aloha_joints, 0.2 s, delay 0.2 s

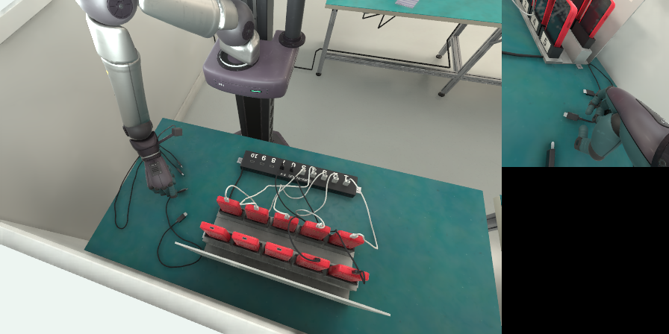R joints 25 56 -10 109 -84 -46 27, 482 -119 27, 7 7 -100, 81 57 9, 11, tips 18 29 106, 17 66 108, 6 44 74, -10 40 66, -22 39 60. Torso joints 743. Base. Camera 678 256 754, -42 -18 -89, -28 96 -6
[0.430, 0.970, -0.171, 1.894, -1.465, -0.803, 0.470, 0.11, 0.018, 0.029, 0.106, 0.017, 0.066, 0.108, 0.006, 0.044, 0.074, -0.010, 0.040, 0.066, -0.022, 0.039, 0.060, 0.743, 0.000, 0.000, 0.000]

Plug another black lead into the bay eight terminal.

[0.497, 1.018, -0.144, 1.880, -1.452, -0.922, 0.337, 0.12, 0.018, 0.029, 0.106, 0.017, 0.066, 0.108, 0.006, 0.043, 0.073, -0.010, 0.040, 0.066, -0.022, 0.039, 0.059, 0.743, 0.000, 0.000, 0.000]
